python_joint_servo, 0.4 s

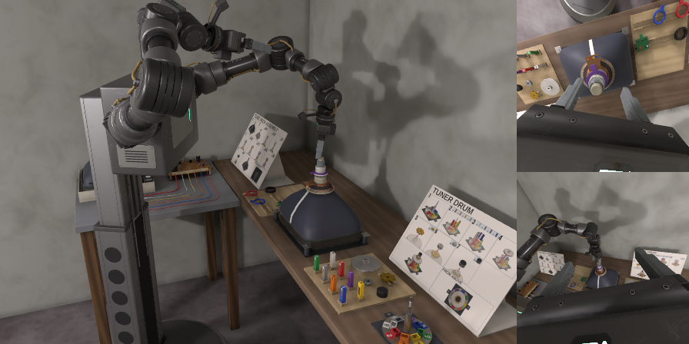R joints 122 49 -45 140 -71 6 -29, 385 -126 1495, 61 74 -29, 79 -61 8, 110. L joints 109 23 -120 83 -75 27 147, 568 246 1078, -13 0 -99, -1 100 0, 68. Torso joints 829. Base. Camera 599 -1378 1650, -15 92 -37, 99 15 -1
right.servo_j([2.129, 0.859, -0.777, 2.443, -1.235, 0.112, -0.506])
right.gripper.move(0.110)
left.servo_j([1.911, 0.407, -2.090, 1.447, -1.307, 0.465, 2.573])
left.gripper.move(0.068)
torso.move(0.829)
base.move(0.000, 0.000, 0.000)

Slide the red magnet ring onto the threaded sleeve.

right.servo_j([2.126, 0.862, -0.776, 2.440, -1.234, 0.114, -0.511])
left.servo_j([2.000, 0.669, -2.128, 1.857, -1.239, 0.296, 2.759])
